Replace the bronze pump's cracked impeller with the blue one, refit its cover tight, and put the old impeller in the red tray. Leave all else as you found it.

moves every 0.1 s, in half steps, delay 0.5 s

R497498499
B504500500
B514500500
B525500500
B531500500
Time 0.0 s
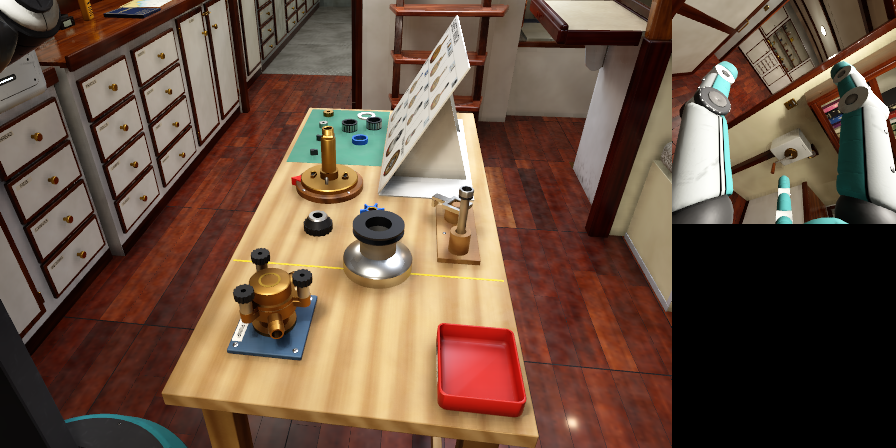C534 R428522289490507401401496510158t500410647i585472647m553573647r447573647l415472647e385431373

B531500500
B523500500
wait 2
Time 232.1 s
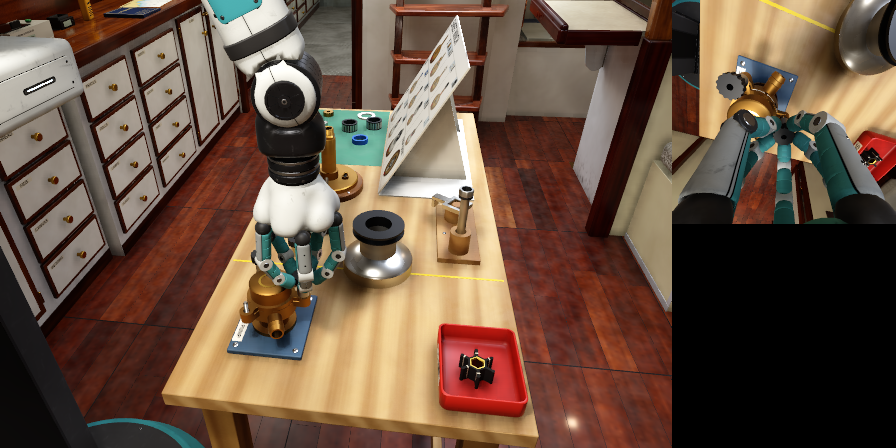C534 R485606382500600500565500424021t500481646i518494646m511515646r489515647l482494647e435455382

R497498499500604500500
R497498499500604500500
R497498499500596500500
R497498499500560500500
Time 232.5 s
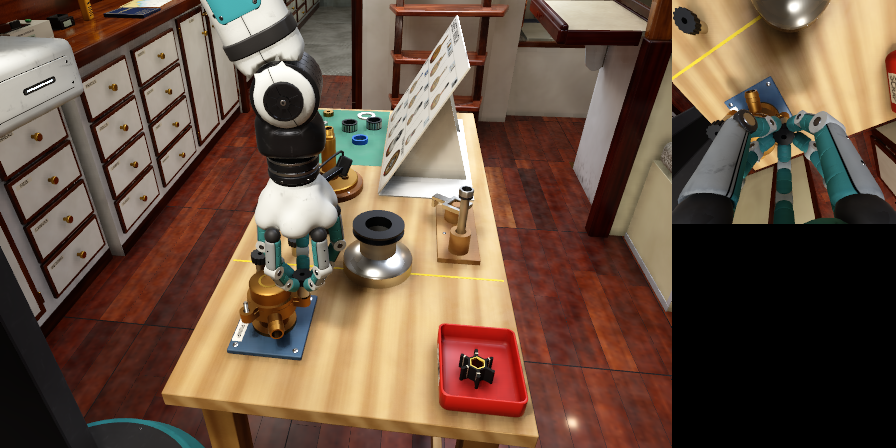C534 R485607382500600501490501401021t500481646i518494646m511515646r489515647l482494647e435455382

hold
Rt500507497i490502495m494492495r504490495l511503495
R497498499500500500500t500506497i492501496m495494496r503492496l509502496
hold
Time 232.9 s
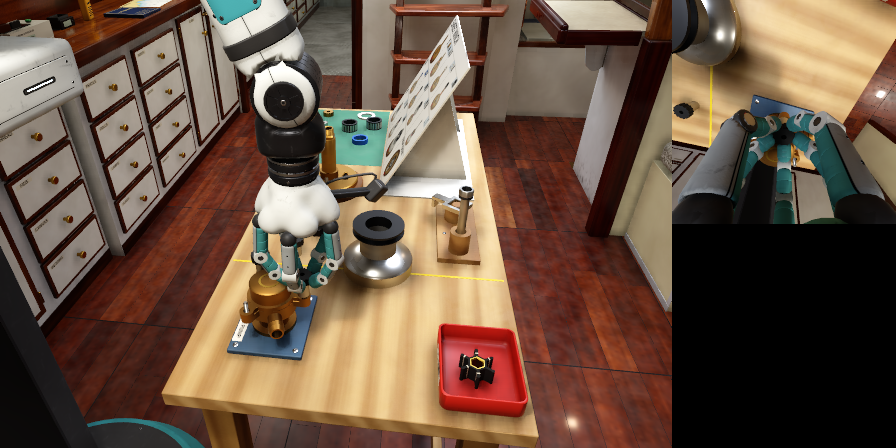C534 R485607382500600500422500437021t500481646i518494646m511515646r489515647l482494647e436455382

hold
Rt500504498i494501497m496495497r503494497l507502497
R497498499499498498500t500501499i498501499m499498499r501498499l502501499
R497498499499496498500t500499500i501500500m500501500r500501500l499500500
R497498499500488500500
R497498499500452500500t500499500m500501500r499501500l499500500
R497498499500414500500t500499500i501499500m501501500l499500500
R497498499500398500500t500497500i503498500m503502500r498502500l497499500
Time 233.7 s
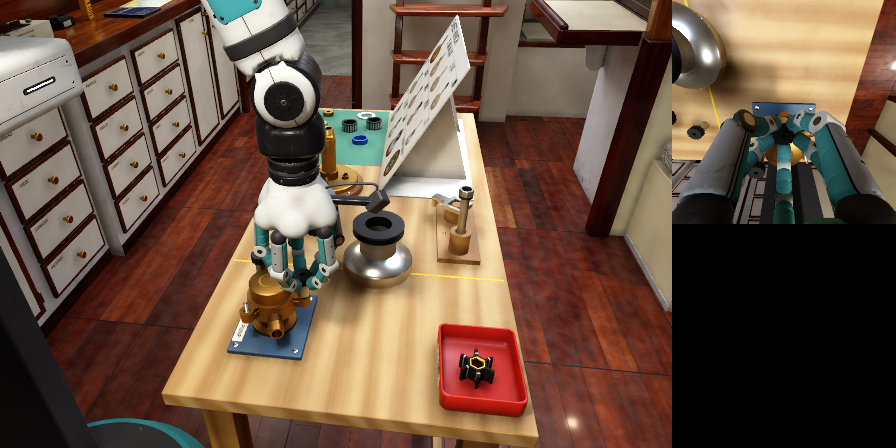C534 R485607382500600500413500451022t500481646i518494646m511515646r489515647l482494647e436455382

R497498499500396500500t500496500i504498500m504503500r498503500l496499500
R497498499500396500500t500497500i503499500m503503500r498503500
R497498499500396500500m501502500
R497498499500396500500
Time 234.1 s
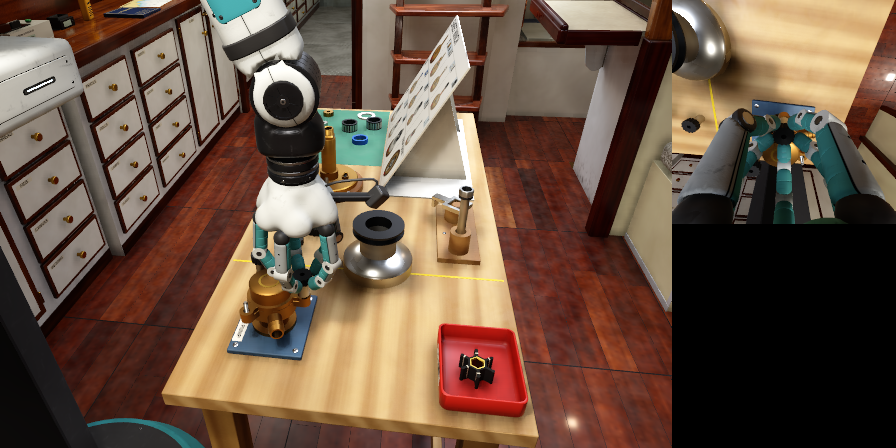C534 R485606382500600500422500437025t500479647i520494647m511517647r488517647l480493647e435454382

R497498499500396500500l499500499
R497498499500396500500
R497498499500396500500
R497498499500396500500
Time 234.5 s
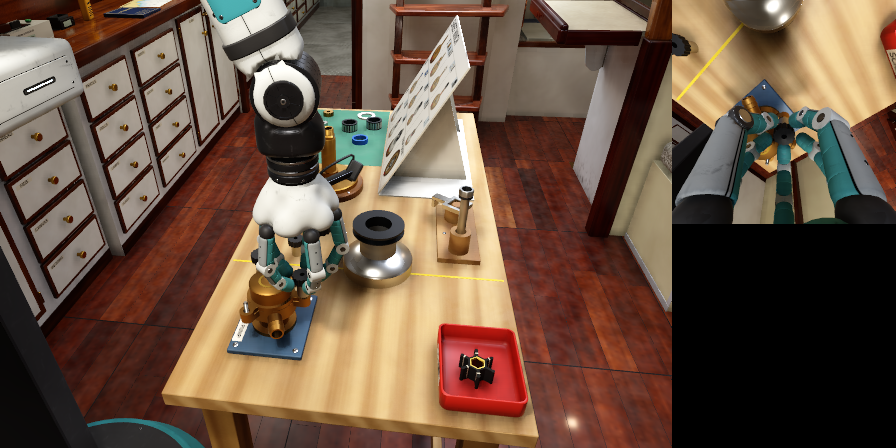C534 R485606382500600500490500400032t500475647i523492647m515519647r486519647l477493647e435454382

R497498499500396500500
R497498499500396500500
R497498499500396500500
R497498499500396500500
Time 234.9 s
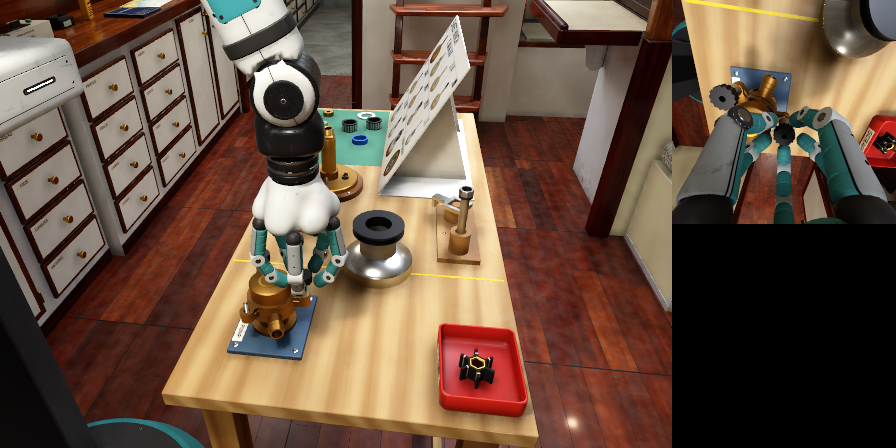C534 R485606382500600500565500424034t500475647i523492647m515520647r485520647l476492647e435454382

R499498498500396500500
R499498498500396500500
R497500499500396500500
R497498499500396500500
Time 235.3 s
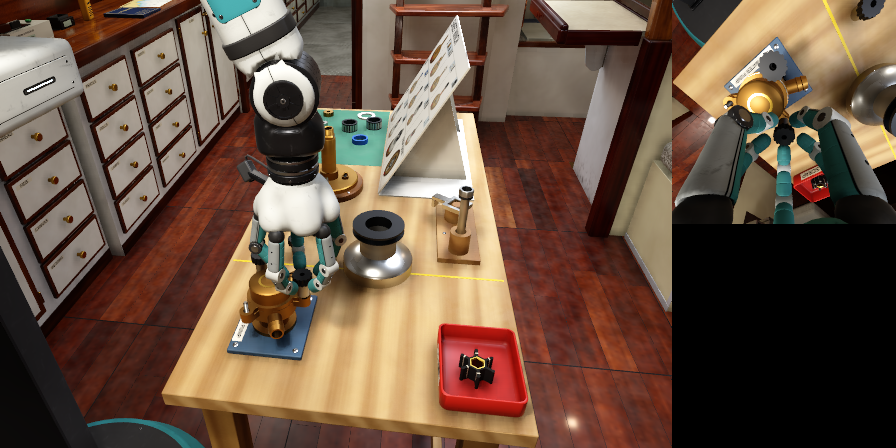C534 R485606382500600500600500503034t500475647i523492647m515520647r485520647l476492646e435454382

R497498499500394500500
R497498499499394498500
R497498499499396498500
R497498499500396500500
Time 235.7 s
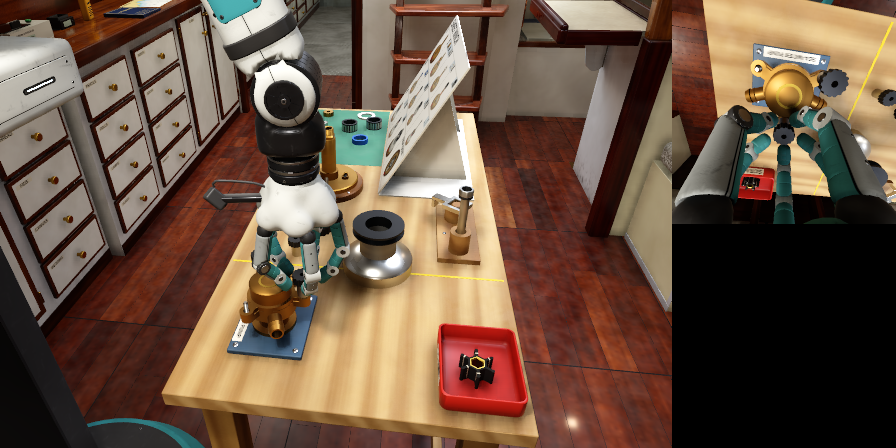C534 R485606382500600500575500567034t500475647i523492647m515520647r485520647l476492646e435455382

R497498499500396500500
R497498497500396500500
R497498497500404500500
R497498499500440500500
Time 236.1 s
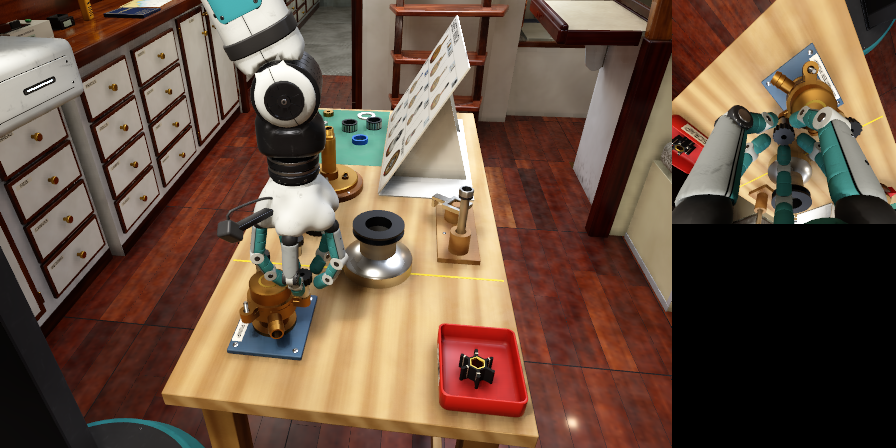C534 R485607382500600500504500600034t500475647i523492647m515520647r485520647l476492646e435455382

hold
hold
hold
Rt500503500i497502500m498497500r503497500l503501500
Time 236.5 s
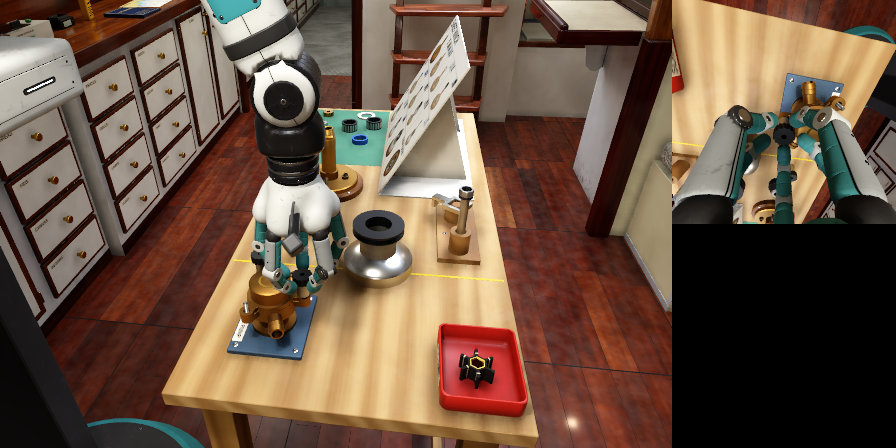C534 R485606382500600500425500566034t500475647i523492647m515520647r485520647l476492646e435455382

R497498499500502500500t500505500i495502500m497496500r503495500l504501500
R497498499500504500500t500505500m497496500r503495500l504501500
R497498499500512500500t500505500i495502500m497495500r503495500l505501500
R497498499502548499500t500503500i495502500m497495500r501499499l505501500
R497498499501586497500t500500499i499500500m496495500l505501500
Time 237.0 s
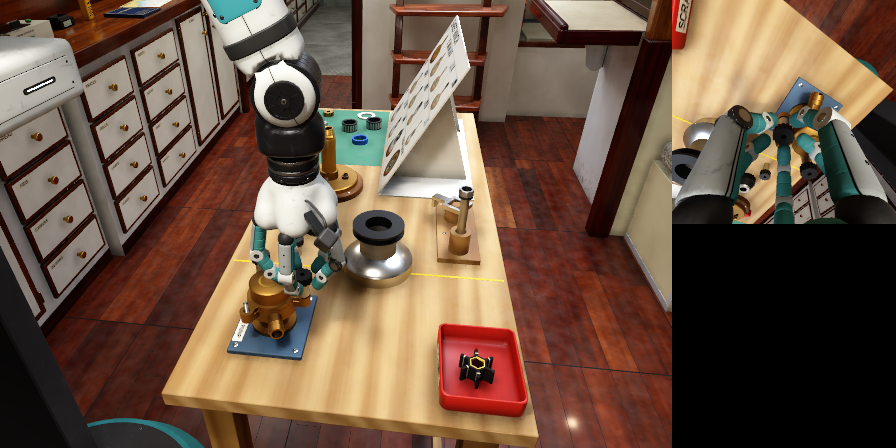C534 R485606382500600500414500552034t500475647i523492647m515520647r485520647l476492646e435455382

R497498499500602500500t500503499i497501498m497497498r503496498l502501499
R497500499500604500500t500506497i492503496m495494495r506491496l506502496
R497500499500604500500t500510496i488505494m492490493r508488494l511503494
R497498499500604500500t500510495i487505493m491489492r508487493l513503493
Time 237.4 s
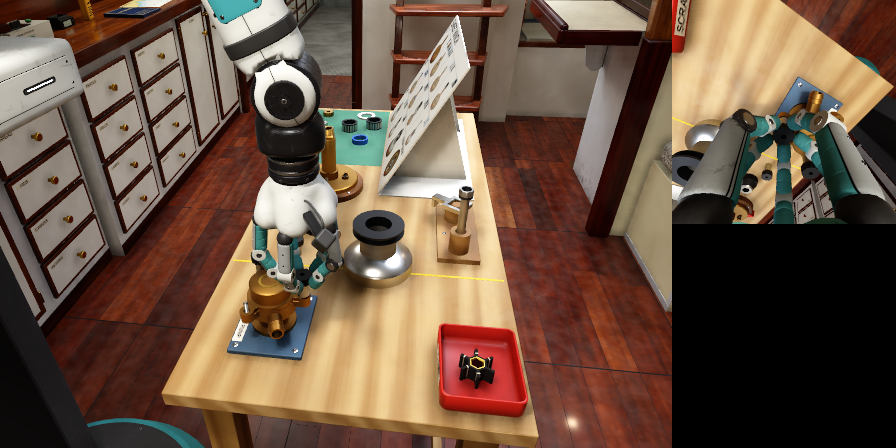C534 R485606382500600500417500556024t500480647i519494647m512516647r488516648l480493647e435455382

R497498499500604500500
R497498499500604500500
R497498499502606499500m491490493
R497498499502606499500
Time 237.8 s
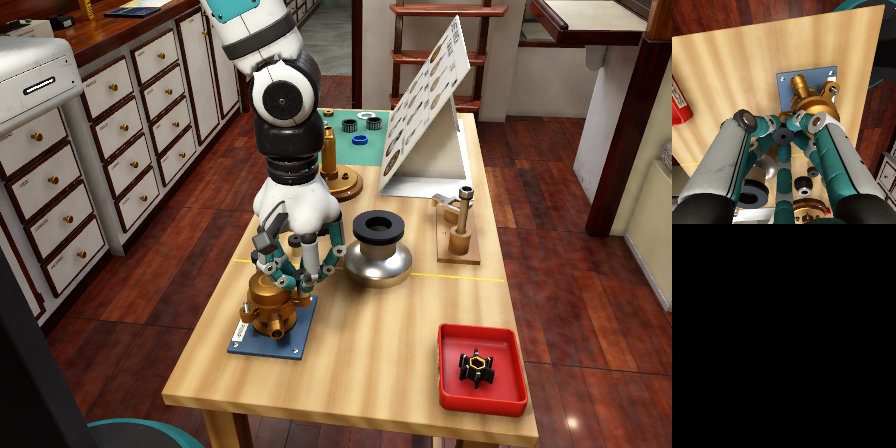C534 R485606382501600500484500599022t500480647i518494647m512514647r489516647l481495647e435454382

R497498499501604502500
R497498499501604502500
R497498497500604500500
R497498497500604500500
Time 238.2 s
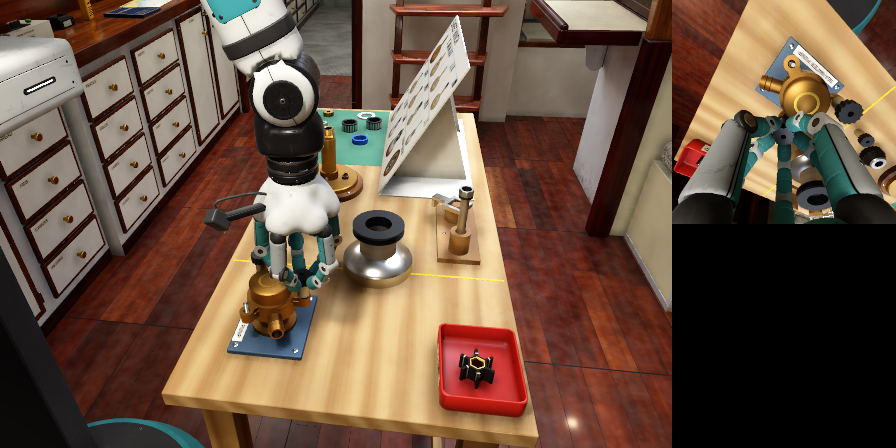C534 R485606382500600500551500586021t500481647i517494647m511514647r489516647l481495646e435454382

R497498499500604500500
R497498499500604500500m490490493l512501494
R496498499502604499500
R496498499502606499500
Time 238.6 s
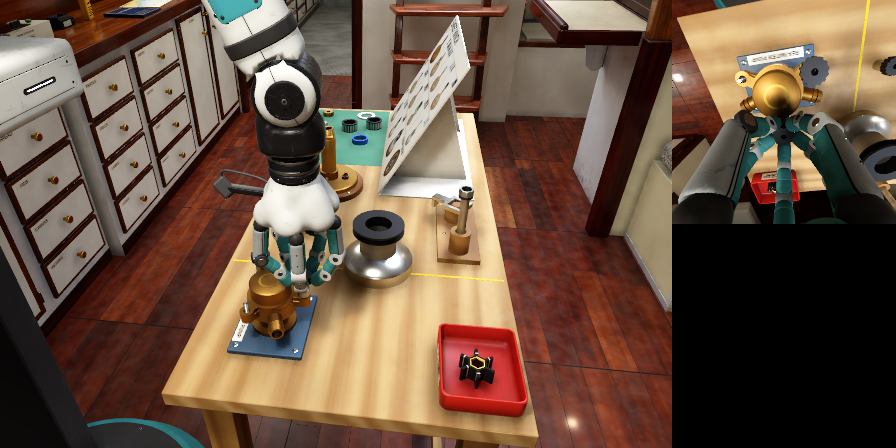C534 R485607382500600500599500513021t500481647i517494647m511514647r489516647l482495646e435455382

R496498499500606500500
R496498499500604500500
R496498499500604500500
R496498499500604500500
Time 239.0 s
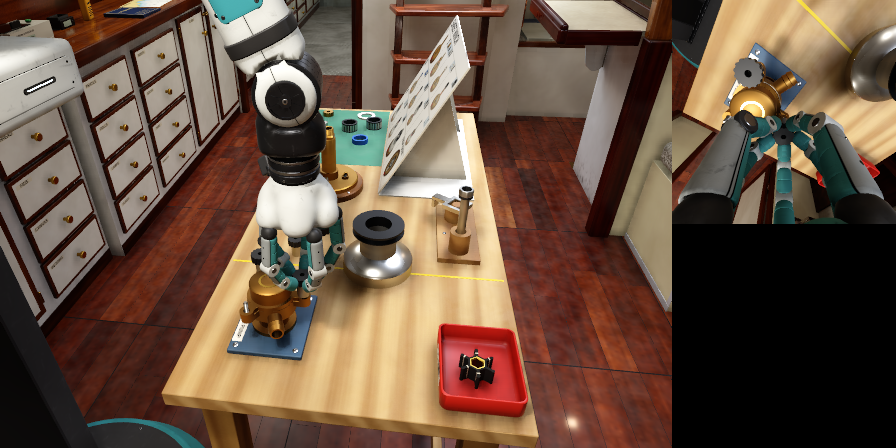C534 R485607382500600500585500447021t500481647i517494647m511514647r489515647l482495646e436455382

R496498499500604500500
R496498499502604499500
R496498499502604499500
R497498499500598500500
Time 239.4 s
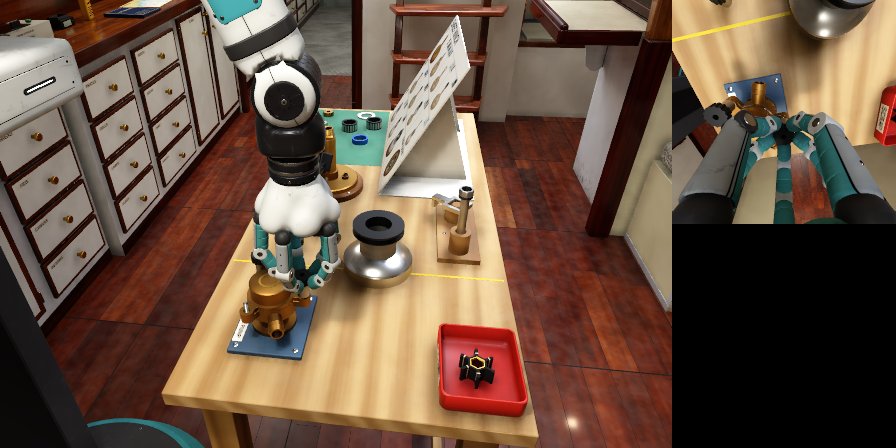C534 R485607382500600500520500402022t500481647i517494647m511514647r489515647l482494646e435455382

R498498501500560500500
R498498501500520500500
hold
hold
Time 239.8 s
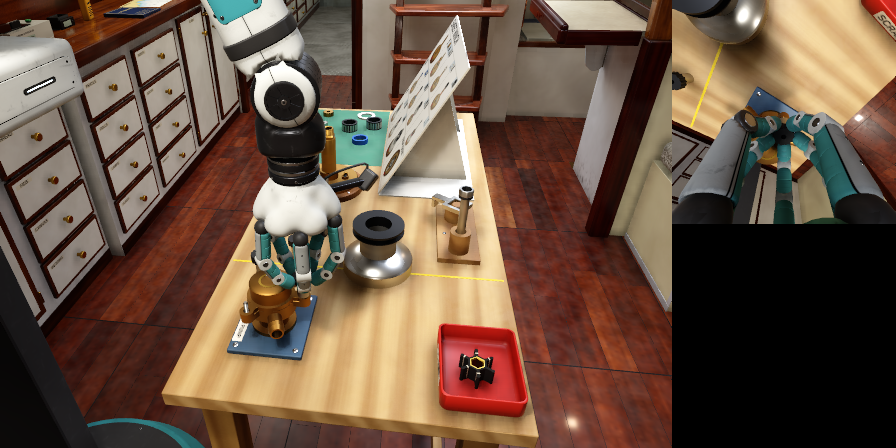C534 R485607382500600500444500417021t500481647i517494647m511514647r489515647l482494646e435455382

Rt500507497i491504496m492493495r506491495l509502496
R497498499500498500500t500502499i497501499m497497499r502497499l503501499
R497498499500494500500t500499500i501500500m501500500r500501500l499500500
R498498501500486500500
